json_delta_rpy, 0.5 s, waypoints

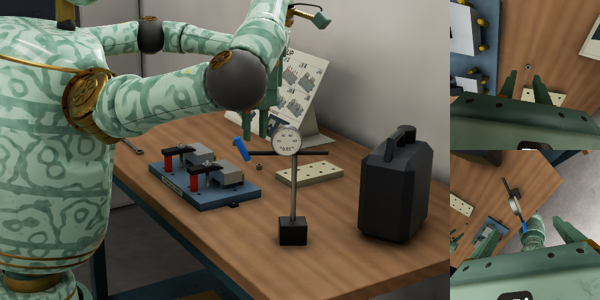R 397 -334 333, -1 0 -100, -61 -79 0, 110. L 587 43 94, 0 1 -100, 100 -1 0, 34. Base. Camera -329 -1454 716, 45 82 -35, 87 -49 -1

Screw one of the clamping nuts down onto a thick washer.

{"right": {"position": {"x": -0.2, "y": 0.4, "z": 0.1}}, "left": {"position": {"x": 11.5, "y": -3.0, "z": -40.5}, "rotation": {"roll": -0.4, "pitch": -0.4, "yaw": 9.7}}, "base": {"forward": 0.0, "left": -0.1, "turn_left": 0.0}}
